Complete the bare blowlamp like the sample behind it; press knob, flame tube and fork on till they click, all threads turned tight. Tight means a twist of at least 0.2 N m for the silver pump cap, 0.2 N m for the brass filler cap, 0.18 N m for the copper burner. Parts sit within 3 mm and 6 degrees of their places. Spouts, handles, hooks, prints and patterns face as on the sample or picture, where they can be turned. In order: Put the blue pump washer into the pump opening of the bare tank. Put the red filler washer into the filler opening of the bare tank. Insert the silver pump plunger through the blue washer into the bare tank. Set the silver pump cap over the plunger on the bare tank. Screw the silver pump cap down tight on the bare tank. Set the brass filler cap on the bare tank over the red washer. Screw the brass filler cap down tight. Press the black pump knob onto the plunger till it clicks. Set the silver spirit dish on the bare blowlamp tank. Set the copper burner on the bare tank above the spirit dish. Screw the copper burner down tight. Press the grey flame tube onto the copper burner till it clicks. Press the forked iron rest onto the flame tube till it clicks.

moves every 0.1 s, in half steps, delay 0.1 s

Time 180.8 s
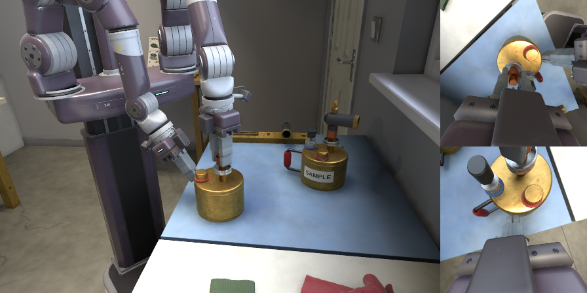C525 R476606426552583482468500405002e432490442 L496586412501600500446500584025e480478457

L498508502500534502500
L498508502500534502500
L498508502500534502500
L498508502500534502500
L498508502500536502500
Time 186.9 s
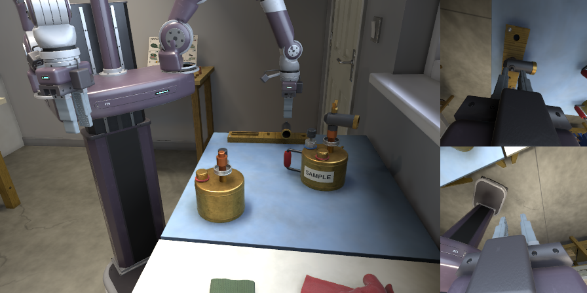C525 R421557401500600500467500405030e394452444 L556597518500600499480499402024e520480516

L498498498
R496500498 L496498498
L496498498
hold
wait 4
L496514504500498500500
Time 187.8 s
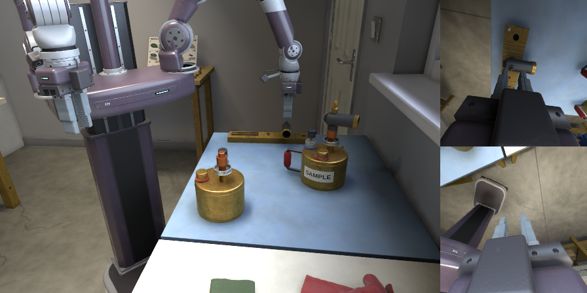C525 R421557401500600500467500405030e394452444 L556597517500600499480499402024e520479516

L495530509502496500500
L497532506
L498526502
L498512500
hold
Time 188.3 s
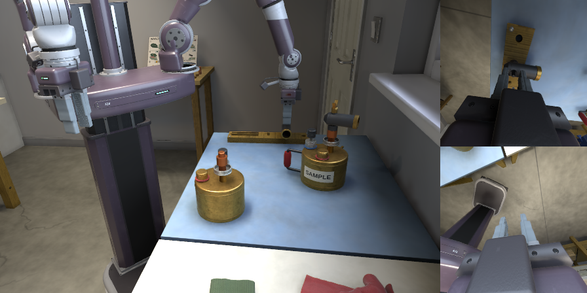C525 R421557401500600500467500405030e394452444 L555604519500600500482500402024e523484517

hold
L498498500500500498476
hold
L498498500500500500500
hold
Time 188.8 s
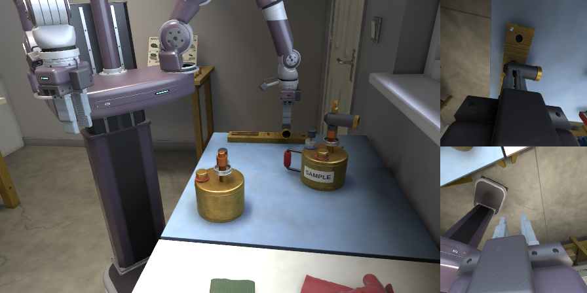C525 R421557401500600500467500405030e394452444 L555604519500600500482500402007e523485517

hold
hold
L498480498
L498462496
L487444477
L473436455
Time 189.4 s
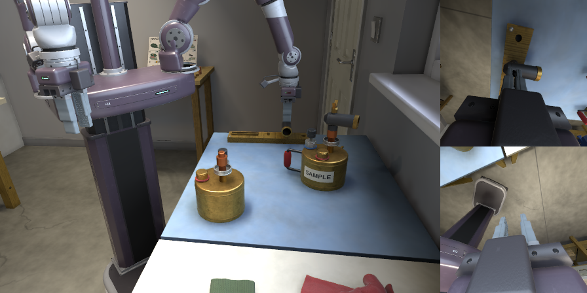C525 R421557401500600500467500405030e394452444 L556602518500600500482500402007e521482516

L460438434500498500500
L453450419498496502500
L450460409498496502500
R498498500 L447464407500496500500
L448464409500496500500
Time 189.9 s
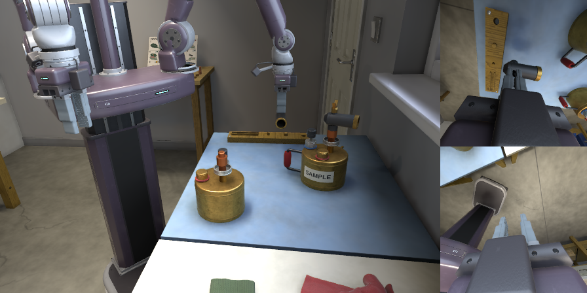C525 R421557401500600500467500405030e394452444 L547587503500600500484500401007e510469506

L448464409498496502500
L447466407498496502500
L447466407498496502500
L449464407498496500500
L449464407498496500500
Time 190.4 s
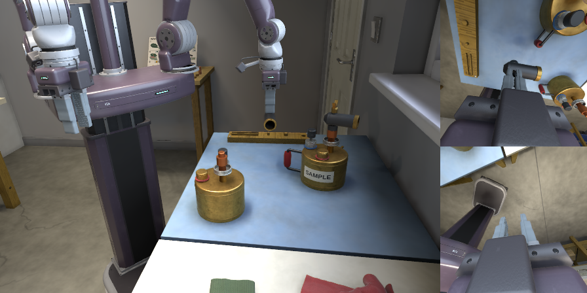C525 R421557401500600500467500405030e394452444 L534578478501600501488501401007e498462493

L447464407
L449464407498496502500
L450466409
L450466409498496500500
L449464407498496500500
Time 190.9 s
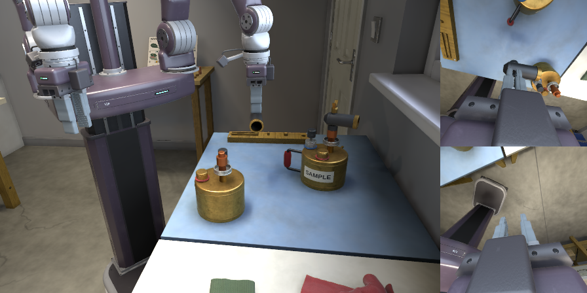C525 R421557401500600500467500405030e394452444 L519568450500600501491501400007e488459485

L449464405498496500500
L449466405498496502500
L449468407498496502500
L454474415
L457484422498498500500
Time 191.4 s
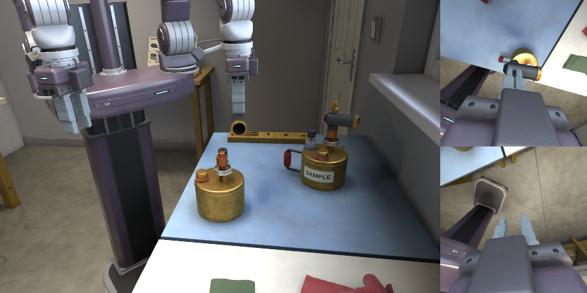C525 R421557401500600500467500405030e394452444 L506560425500600501495501400007e481460474

L467502441
L478518464
L490518483
L498512496
hold
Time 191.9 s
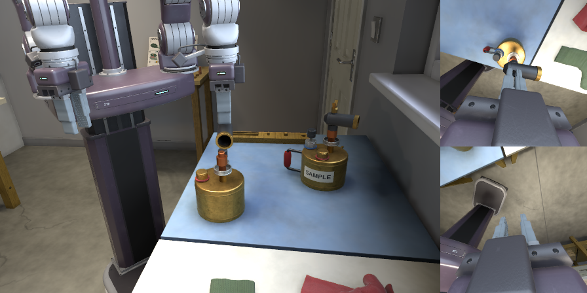C525 R421557401500600500467500405030e394452444 L499561411500600500496500400007e479465466

hold
hold
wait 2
L500498504
hold
hold
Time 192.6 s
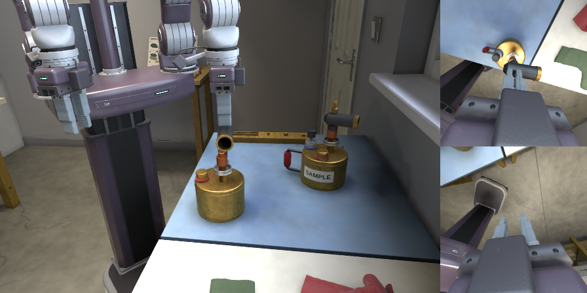C525 R421557401500600500467500405030e394452444 L499562411500600500496500400007e479466466

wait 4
L498500502
L494502503
L490504503
L490506503
L492506503500498500500
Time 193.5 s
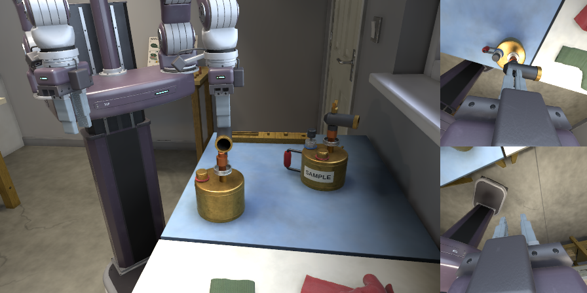C525 R421557401500600500467500405030e394452444 L498563411500600500496500400007e479466465

L492506503
L492506503
L494506503
L496506502
L498508502
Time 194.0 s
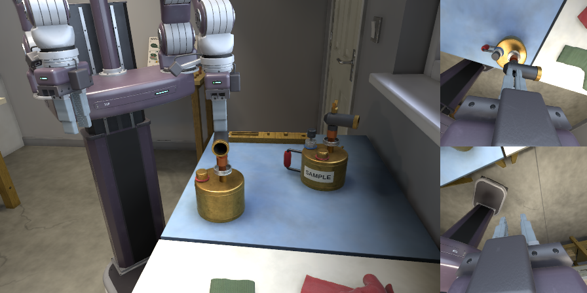C525 R421557401500600500467500405030e394452444 L496565412500600500497500400007e478466465

L500510502
L500510502
L500508502
L500508502
L500508504
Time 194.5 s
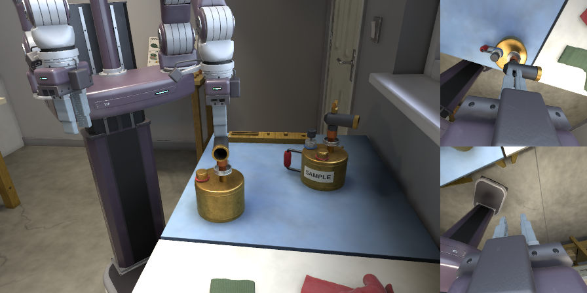C525 R421557401500600500467500405030e394452444 L496568412500600500497500400007e478468464

L498504504
hold
L500500502
hold
hold
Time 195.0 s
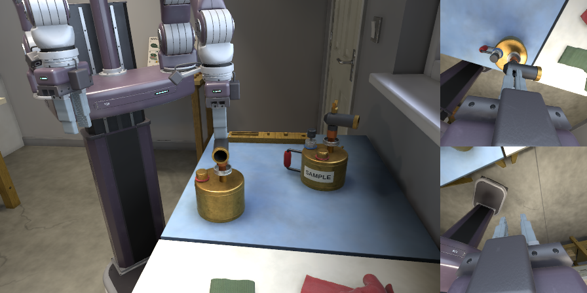C525 R421557401500600500467500405030e394452444 L496569412500600500497500400007e478468463

L500504502
L500510502
L500514502
L500516502
L500522502
L500526502
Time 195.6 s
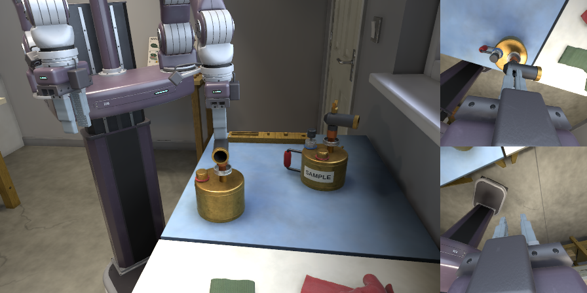C525 R420557401500600500467500405030e394452444 L496570412500600500497500400007e479469463

L500530502
L500534502
L500536502
hold
hold
L500516502
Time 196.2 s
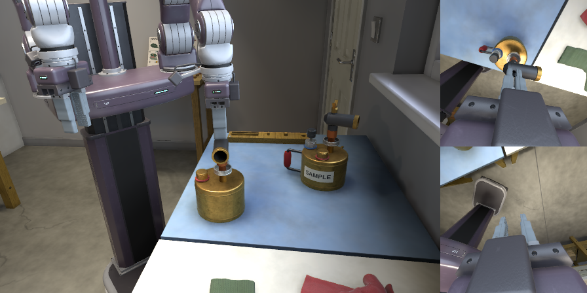C525 R420557401500600499467500405030e394452444 L496570412501600499497499400007e479469463

L500502502
L500498502
L500498502500500500513
hold
hold
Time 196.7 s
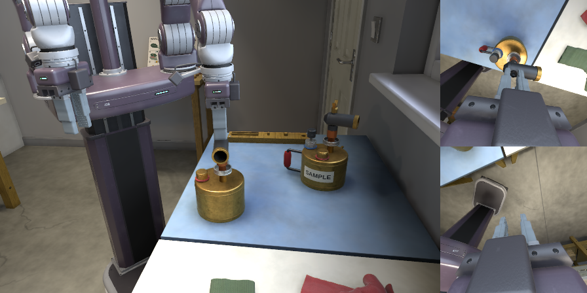C525 R421557401500600500467500405030e394452444 L496570412500600500497500400020e478468463

hold
L500496502
L500482504
L503468508
L515470525
L529478543
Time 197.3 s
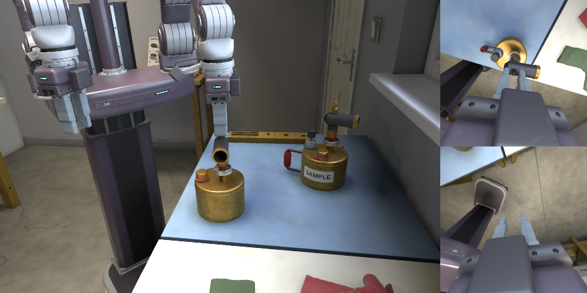C525 R421557401500600500467500405030e394452444 L496566412500600500497500400020e478467465

L545496563502498500500
L557514576502496500504
L561524582500496500500
L562528584500496500500
L561530582500494500500
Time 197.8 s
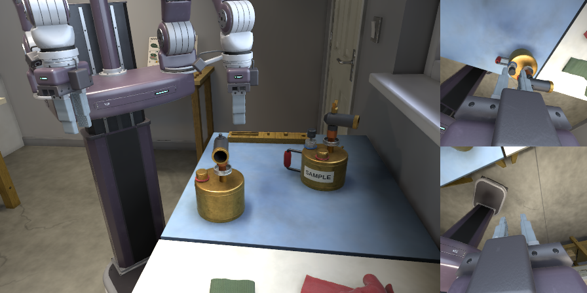C525 R421557401500600500467500405030e394452444 L509567428500600500499500400024e484463474

L563532580502494500500
L565532579502496498500
L569530577502496498500
L570530573500496498500
L572532570500496498500
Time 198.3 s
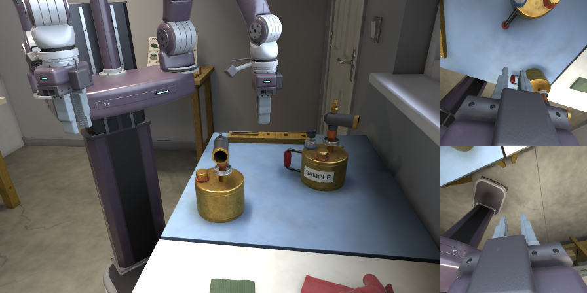C525 R421557401500600500467500405030e394452444 L527575449500600500504500400024e495465481

L576532568502494498500
L580532566
L583532561502496498500
L583532559500494498500
L585534555
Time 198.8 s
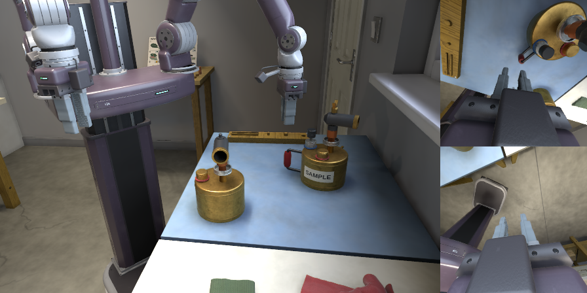C525 R421557401500600500467500405030e394452444 L548584467500600500508500400024e509472488

L586534551502496498500
L587538545502496498500
L589544538500494498500
L588550533
L585554525502496498500
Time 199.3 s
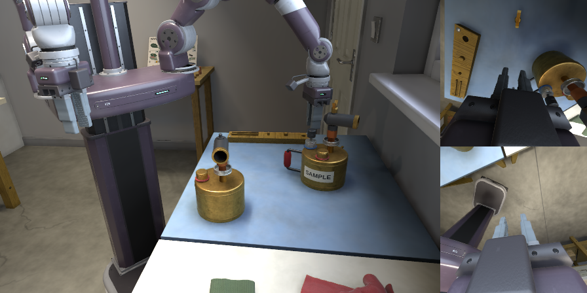C525 R421557401500600500467500405030e394452444 L571594480499600500513500401024e525487494

L578554515502496498500
L567550505
L550542500500498496500
L534530496
L520518496
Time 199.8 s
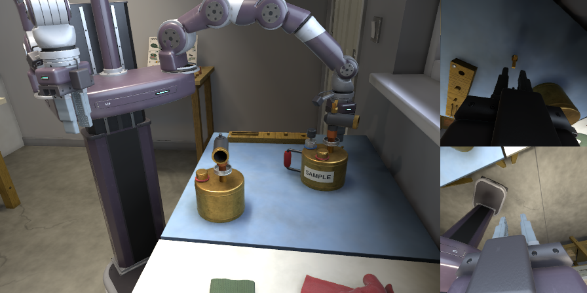C525 R421557401500600500467500405030e394452444 L590608483499600500515501401024e536509496

L510508497
L504502498
hold
hold
hold
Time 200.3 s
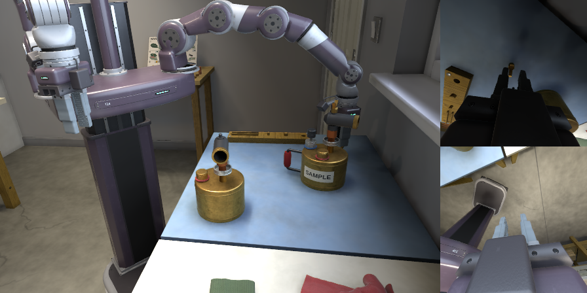C525 R421557401500600500467500405030e394452444 L593611483500600500515500401024e537515496

hold
hold
L496496498
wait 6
L497506506
L495514513
L495524509
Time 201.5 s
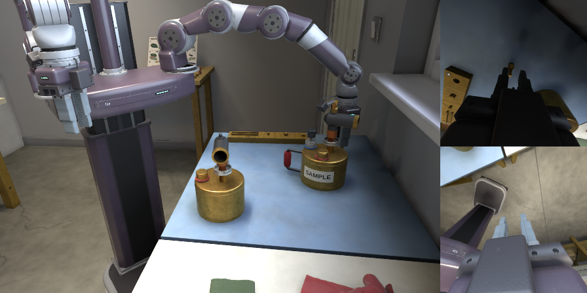C525 R421557401500600500467500405030e394452444 L593612483500600500515500401024e537515496

L496528504
L498524500
L498514500
L498506500
hold
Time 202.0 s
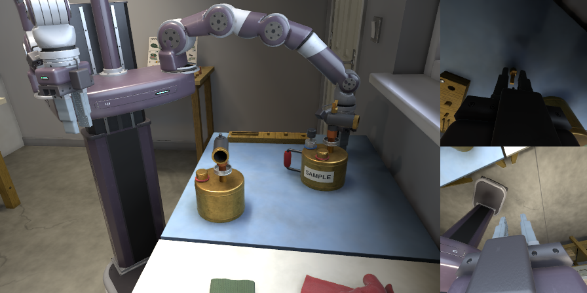C525 R421557401500600500467500405030e394452444 L593618484500600500515500401024e538520496

hold
L496498500500500500476
hold
hold
L498498500
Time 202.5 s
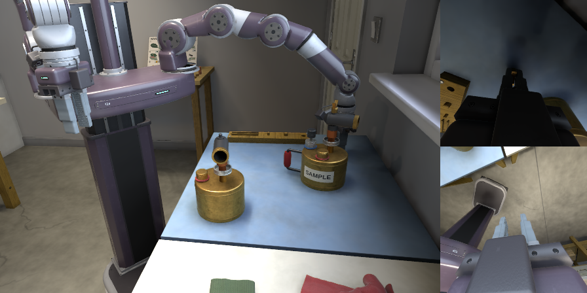C525 R421557401500600500467500405030e394452444 L593619484500600500515500401010e538520496

hold
hold
L486488504
L470474503
L450456502
L434442499500502500500
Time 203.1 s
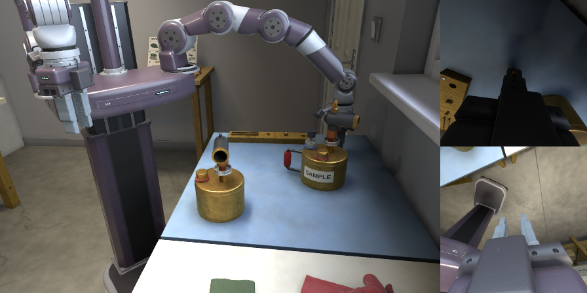C525 R421557401500600500467500405030e394452444 L590616484500600500515500401007e537515496

L420434491500504502500
L413436481500504502500
L411440474500504502500
L412444467500504502500
L413446459500504502500
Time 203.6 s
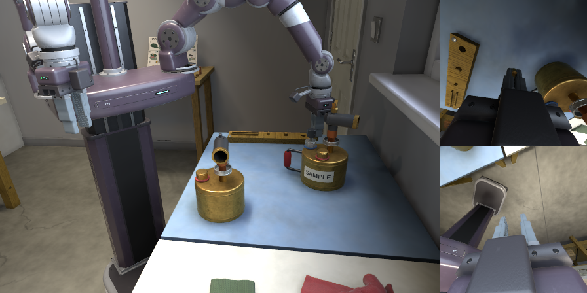C525 R421557401500600500467500405030e394452444 L573602482501600500513500401007e526490494

L412448453500506502500
L414452451
L414454447500504502500
L417456445500506502500
L421454440498506502500
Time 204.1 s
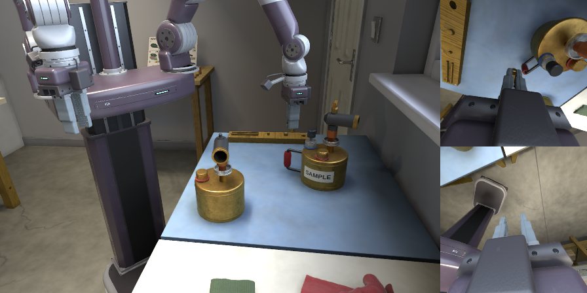C525 R421557401500600500467500405030e394452444 L548588468501600500509500400007e510474487

L423454438498504502500
L424454436500504502500
L426456434500504502500
L428454430498506502500
L432456427
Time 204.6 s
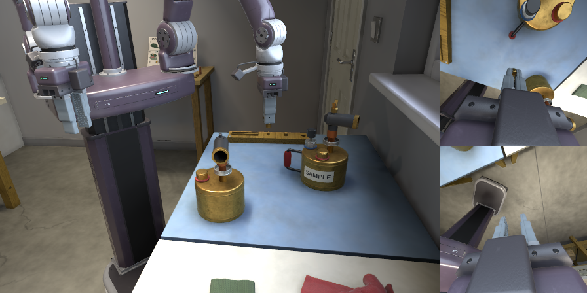C525 R421557401500600500467500405030e394452444 L528576451501600500504500400007e495465482

L435456425500504502500
L437456424500506502500
L439456422
L439458422498504502500
L441460422498506500500
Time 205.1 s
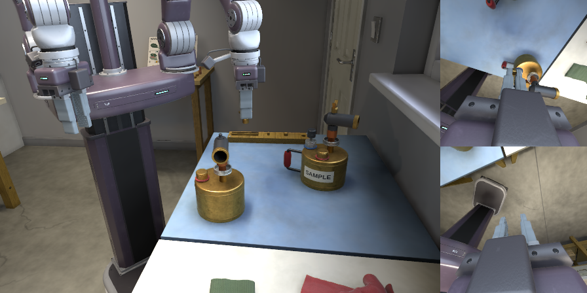C525 R421557401500600500467500405030e394452444 L510565431501600501500501400007e484462476

L443468426
L448480433
L462498452500502502500
L479514470
L491516487
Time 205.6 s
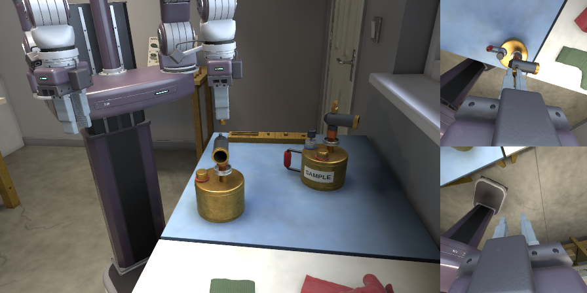C525 R420557401500600500467500405030e394452444 L497559413500600501497501400007e478464468

L496510498
hold
hold
hold
hold
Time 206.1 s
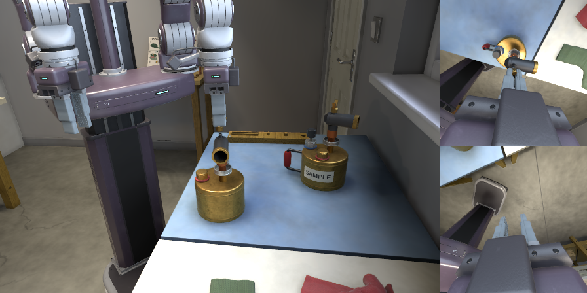C525 R421557401500600500467500405030e394452444 L496562411500600500497500400007e477465466

hold
L500500502
L500500504
hold
hold
L500498502
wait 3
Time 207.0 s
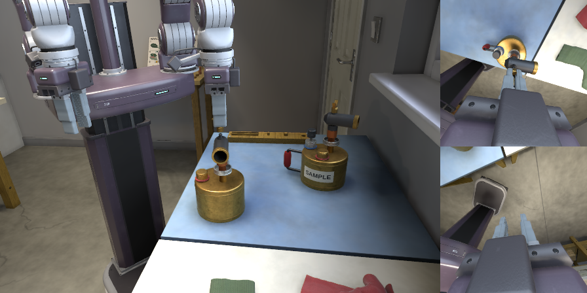C525 R421557401500600500467500405030e394452444 L496562411500600500497500400007e478465466

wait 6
L498498502498498500500
L498500502
hold
L500502504
L500506502
L498508502
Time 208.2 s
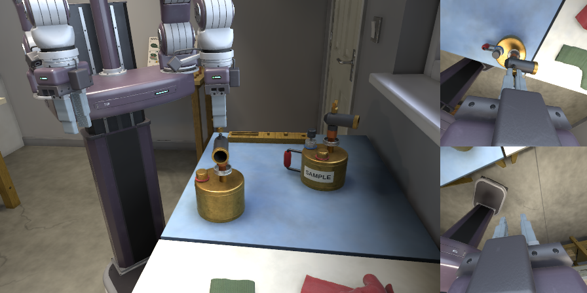C525 R421557401500600500467500405030e394452444 L496563412500600500497500400007e478465466

L498508502
L498510504
L500508502
hold
hold
